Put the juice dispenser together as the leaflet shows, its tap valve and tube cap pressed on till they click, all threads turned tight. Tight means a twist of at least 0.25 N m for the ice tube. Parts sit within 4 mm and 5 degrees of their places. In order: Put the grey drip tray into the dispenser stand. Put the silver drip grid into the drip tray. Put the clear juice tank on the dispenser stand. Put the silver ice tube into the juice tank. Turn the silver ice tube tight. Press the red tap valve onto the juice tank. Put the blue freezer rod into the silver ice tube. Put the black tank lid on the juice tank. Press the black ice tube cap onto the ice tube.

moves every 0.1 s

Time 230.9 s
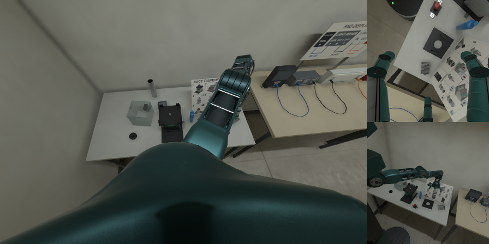C562 R571648360500600500485500599148t500416653i573542653m427542653e539571323

hold
B505500503
B517500510
B533501519
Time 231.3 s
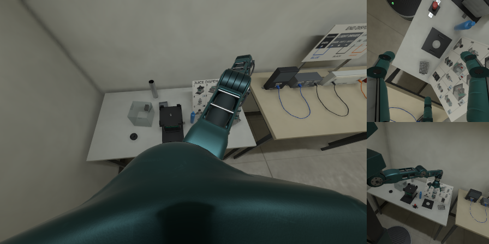C561 R571648361500600501485499599148t500416653i573542653m427542653e539571323

B547501528
R497503508 B556502532
B557502532
B551501529
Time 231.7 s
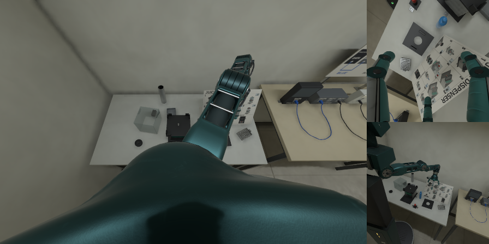C562 R571649360500600499485501599148t500416653i573542653m427542653e540571318

B540501522
R501497493 B524500514
B512500506
R502498495 B514500504
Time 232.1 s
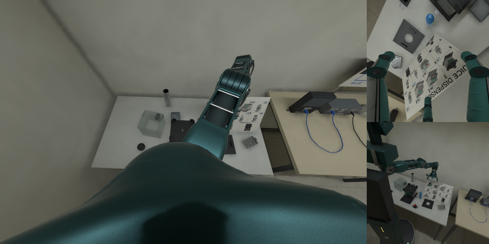C562 R571648360500600499485501599148t500416653i573542653m427542653e539571322

B528500509
R500501503 B544501513
B554501516
B557501516
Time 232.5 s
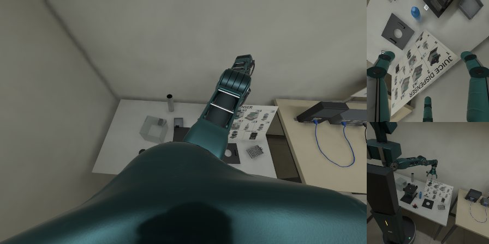C562 R571648361500600500485500599148t500416653i573542653m427542653e540571319

B554501515
B543501512
B527500508
hold
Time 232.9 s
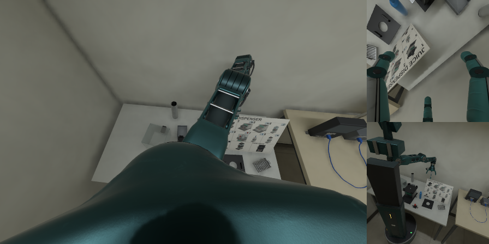C562 R571648360500600499485501599148t500416653i573542653m427542653e539571320

hold
hold
hold
hold
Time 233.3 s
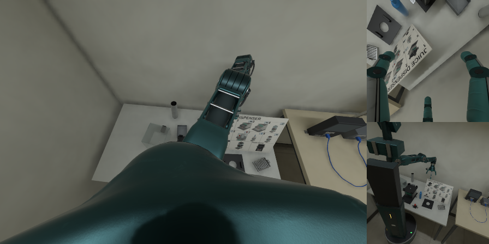C562 R571648361500600500485500599148t500416653i573542653m427542653e539571323

hold
hold
hold
hold
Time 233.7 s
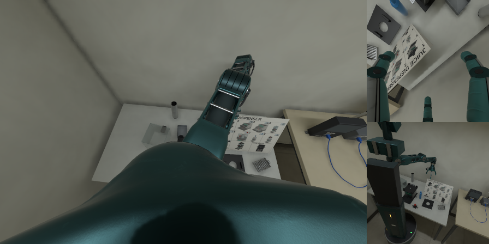C562 R571648360500600500485500599148t500416653i573542653m427542653e539571323

hold
R500499507504504501500t500501500i499500500m501500500
R499499514508510502500t500507500i494497500m506497500
R498499518512515503500t500512500i490494500m510494500
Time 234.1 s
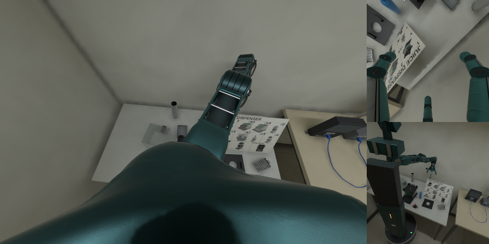C562 R571648364499600507494493600143t500420653i569540653m431540653e540571322

R495499520513519504500t500511500i490494500m510494500
R491499521513524505500t500508500i491495500m509495500
R486503521510528506500t500506500i491495500m509495500
R481506519507529506500t500505500i491495500m509495500
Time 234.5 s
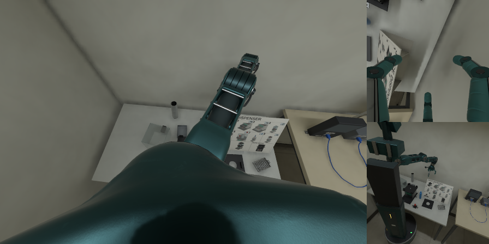C562 R567648373498597524529478593117t500432653i557533653m443533653e541569322

R477510516503528506500t500505500i491495500m509495500
R475512513500528506500t500507500i491495500m509495500
R473516509498527505500t500508500i490494500m510494500
R477514507498523504500t500508500i490494500m510494500
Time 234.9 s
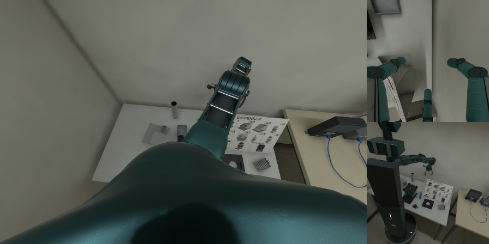C562 R556654378501597524564482575094t500440653i546527653m454526653e539572322

R487508503498513502500t500508500i490494500m510494500
Rt500508500i490494500m510494500
Rt500508500i489494500m511494500
Rt500509500i489494500m511494500
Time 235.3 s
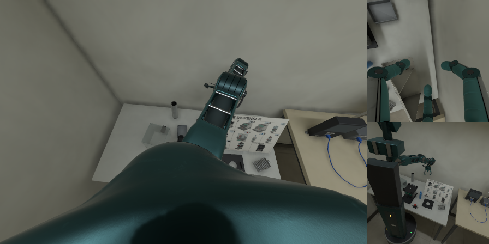C562 R554655378501598522569483570069t500450653i534520653m466520653e537574323

Rt500512500i489494500m511494500
Rt500512500i489493500m511493500
Rt500513500i489493500m511493500
Rt500513499i494497499m506497499
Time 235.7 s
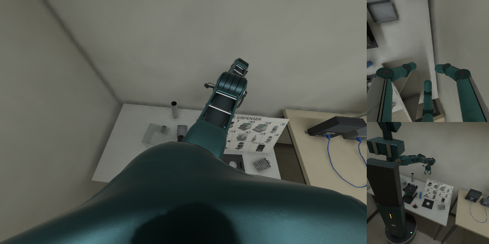C562 R554655378501597522569483570039t500465653i521512653m479512653e538573323

Rt500513499i495497499m505497499
Rt500510499i498499499m502499499
Rt500506497i488493495m512493495
Rt500514493i477487487m523487487
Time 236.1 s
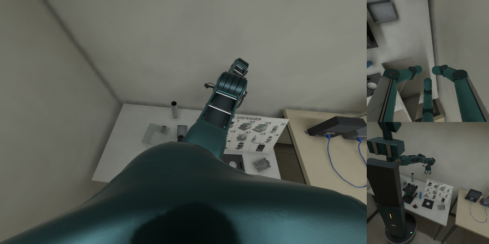C562 R554655378501597522569483570019t500478650i513508650m487508650e537573323

Rt500502501i501501501m499501501
Rt500498503
Rt500496505
R499502501500502500500
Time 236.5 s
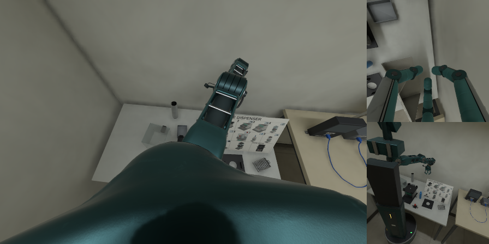C562 R554655378501597522569483570023t500479653i517510652m483510652e537573323

R497506503500505499500
R495511506500508499500
R492515508500512499500
R489519507500515499500e491529498
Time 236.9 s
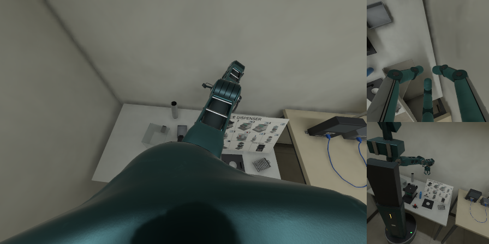C562 R552660381505597522578482560024t500480653i518510652m482510652e535580322

R485520506499518499500e487532495
R481522503499519500500e485541493
R477522500498520501500
R475522496498521502500
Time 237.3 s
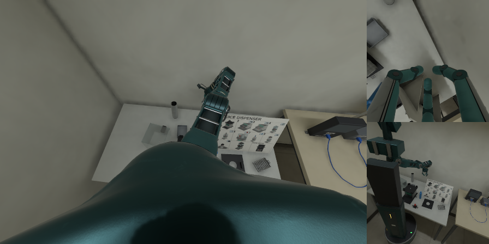C562 R544669381511598517591484537024t500480653i518510652m482510652e530594319

R472520493498520503500
R472517489497518504500
R473513488497516504500
R476511487497514504500
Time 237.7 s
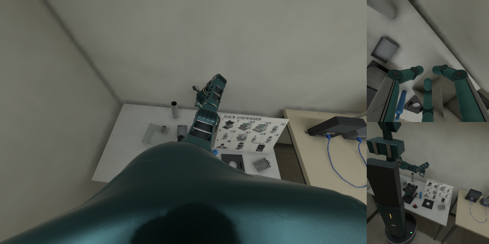C562 R533675377509599510599490514024t500480653i518510652m482510652e523609313

R480509488498510503500
R486505491499507502500
R492503495499504502500
hold
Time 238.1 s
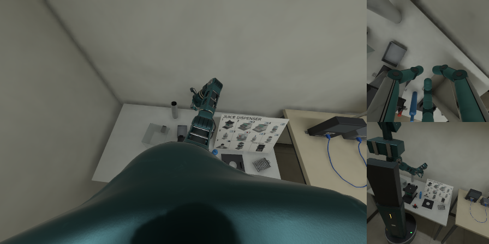C562 R528677374507600507600493505024t500480653i518510652m482510652e520616308

hold
hold
hold
R493505497500505500500
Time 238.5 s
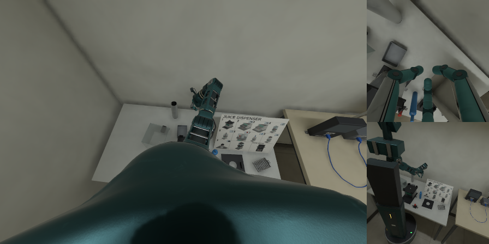C562 R528677374507600507600493504024t500480653i518510652m482510652e520616308

R485512493500512501500
R476519489499518501500
R472522487499521501500
R467526484499525502500
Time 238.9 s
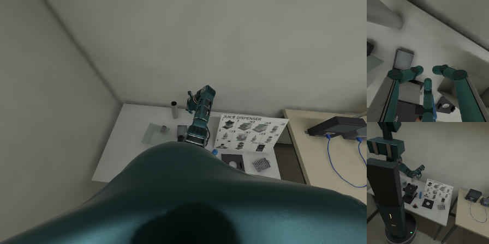C562 R518685369507600504598494479024t500480653i518510652m482510652e514624301

R463528482500528502500
R461529481500530502500
R462529480500530502500
R463529480500529503500
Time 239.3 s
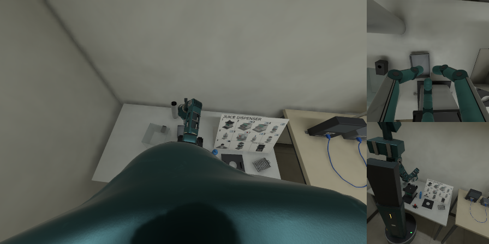C562 R502697361505600501580496440024t500480653i518510652m482510652e505635287

R465527481501527502500
R470523483501523502500
R475519485500520502500
R481517488500516502500
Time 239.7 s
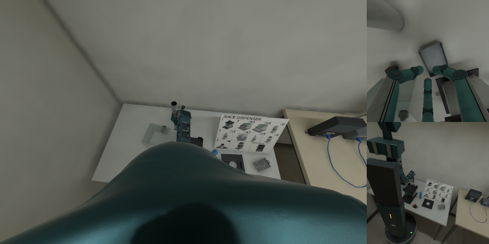C562 R491706354502600500557498418024t500480653i518510652m482510652e499640276

R484517490501513502500
R490517493501508502500
R494515496500504501500
R498509499
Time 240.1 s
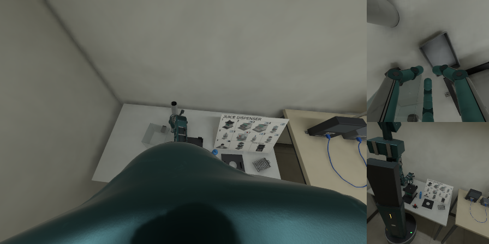C562 R487713352500600500549500413024t500480653i518510652m482510652e498641272

hold
hold
R500500500
R500502500
R501509500500501500500
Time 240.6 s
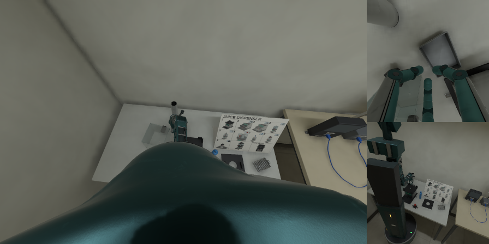C562 R487713352500600500549500413024t500480653i518510652m482510652e498641272

R501516501
R501520501
R501521501
R501518500
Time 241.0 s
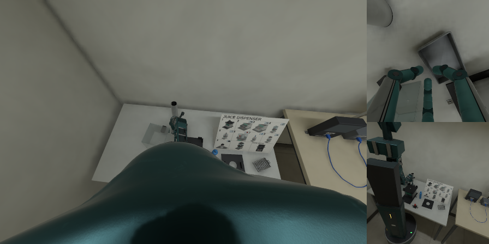C562 R487721352500600500548500412024t500480653i518510652m482510652e498640275

R500515500501500500500
R500508500
hold
hold
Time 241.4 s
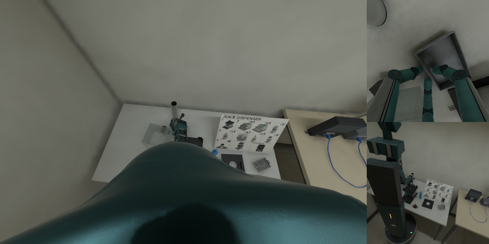C562 R487725352500600500548500412024t500480653i518510652m482510652e498640277

hold
Rt500506499i496498500m504498500
R500501500
R500502500t500506500i496498500m504498500
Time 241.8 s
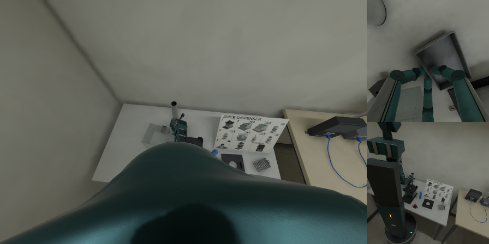C562 R487725352500600500548500412016t500485652i515509652m485509652e498640276

Rt500505500i496498500m504497500
Rt500504500i496498500m504498500
Rt500505500i496497500m504497500
Rt500505500i495497500m505497500
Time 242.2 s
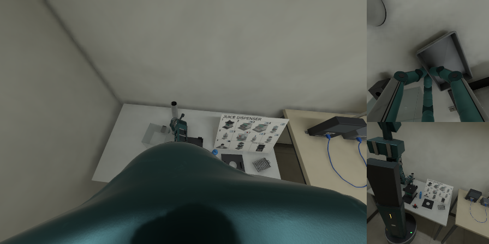C562 R487725352500600501548500412007t500490653i511506653m490506653e498640277

Rt500505500i498499500
Rt500505500i500500499m505497500
R500501500t500502499i497498499m502499499
Rt500512493i483490490m515491490
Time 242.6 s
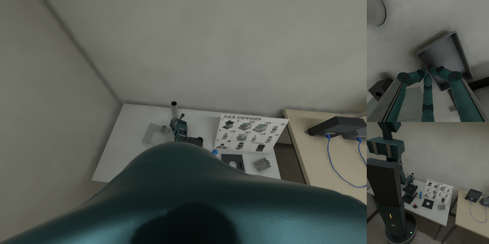C562 R487725352500600501548500412003t500492653i511506653m492504653e498640277

Rt500522484i470483478m527485477
Rt500529478i463479466m534480467
Ri464479467m533481468
hold
hold
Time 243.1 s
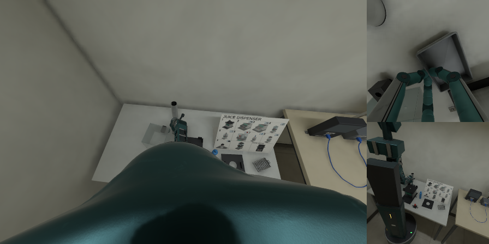C562 R487725352500600500548500412000t500494652i509505652m494503651e498640277

R500491500
R500481500500497500500
R500475499500490500500
R501473498500482499500
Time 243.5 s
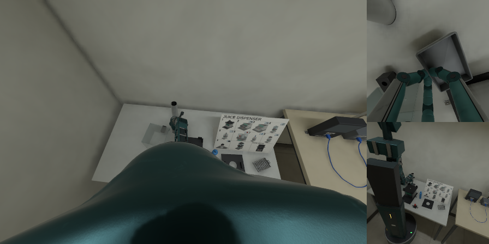C562 R487718352500600501556500417000t500494651i509505652m494503651e498640274

R502474498501476499500
R501476499502472500500
R500477500503470501500
R499476501504470502500
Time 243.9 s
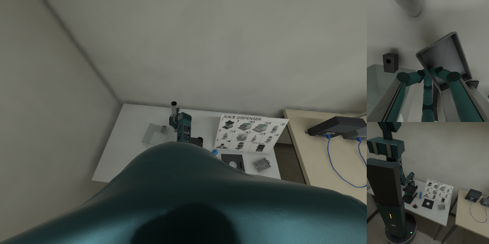C562 R488708352499600505584503445000t500494651i509505652m494503651e499641274

R499476500505470503500
R499476499505470504500
R498476499505471505500
R497476499505471506500
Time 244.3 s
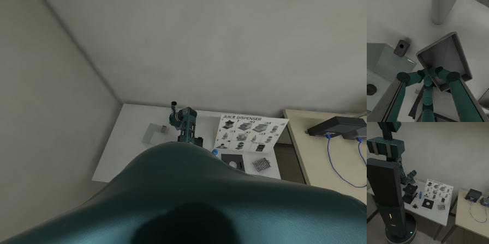C562 R486698352490599511598512485000t500494651i509505652m494503651e502640277

R493478500505471506500
R489479501506472505500
R482479500505475504500
R477479498504478502500
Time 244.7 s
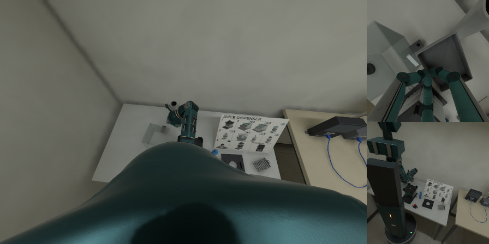C562 R481689351479597513596518523000t500494651i509505652m494503651e503637282

R475480495503483500500
R475482492502487499500
R480486491500492498500
R486489493500495498500
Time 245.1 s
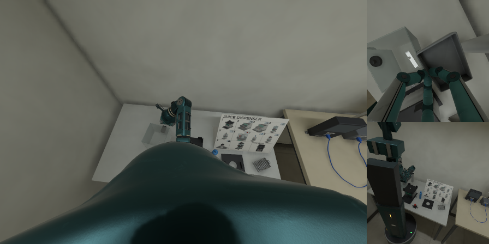C562 R472682349479597511591515539000t500494651i509505652m494503651e499637283

R493494496500497499500
R497498498
hold
hold
B499500500
